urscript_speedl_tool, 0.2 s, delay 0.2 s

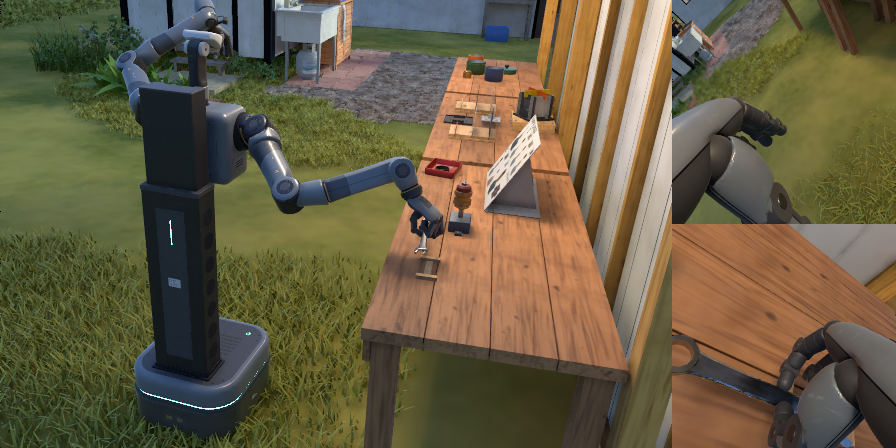R 296 810 1740, -9 100 3, 90 10 -43, 3, tips 17 31 108, 25 57 109, 6 45 63, -14 43 56. L -445 466 2687, 0 100 0, -31 0 -95, 96, tips 17 13 122, 29 -106 123, 6 -107 125, -18 -107 121. Base. Camera 1719, 2 41 91, 100 -4 0

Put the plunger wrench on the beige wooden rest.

speedl(in_tool([-0.150, 0.078, 0.006, 0.14, -0.01, -0.01]), a=5) # right
rq_move(255) # right
set_thumb([0.000, 0.000, 0.000]) # right
set_index([0.000, 0.000, 0.000]) # right
set_middle([0.000, 0.000, 0.000]) # right
set_ring([0.000, 0.000, 0.000]) # right
speedl(in_tool([0.000, 0.000, 0.000, 0.00, 0.00, 0.00]), a=5) # left
rq_move(0) # left
set_thumb([0.000, 0.000, 0.000]) # left
set_index([0.000, 0.000, 0.000]) # left
set_middle([0.000, 0.000, 0.000]) # left
set_ring([0.000, 0.000, 0.000]) # left
set_base([0.000, 0.000, 0.00])
